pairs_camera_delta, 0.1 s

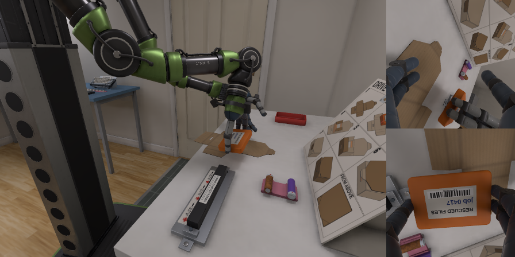R 140 30 635, 11 83 55, 51 -52 68, 107, tips 0 -61 146, 12 62 147, -12 62 147. L 244 -27 727, 36 80 -48, 11 -55 -83, 90, tips 0 54 146, 12 -53 147, -12 -53 147. Base. Camera 355, -2 -92 -38

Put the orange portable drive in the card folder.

R: position x=-45 y=+3 z=+31 rotation rx=-6.2 ry=-21.0 rz=-2.5 grip=-15 thumb thumb_x=+0 thumb_y=+17 thumb_z=+2 index index_x=+0 index_y=-14 index_z=+2 middle middle_x=+0 middle_y=-14 middle_z=+2 | L: position x=+0 y=+0 z=+0 rotation rx=+0.1 ry=+0.0 rz=+0.0 grip=+1 thumb thumb_x=+0 thumb_y=+0 thumb_z=+0 index index_x=+0 index_y=+0 index_z=+0 middle middle_x=+0 middle_y=+0 middle_z=+0 | base forward=+0 left=+0 turn_left=+0.0
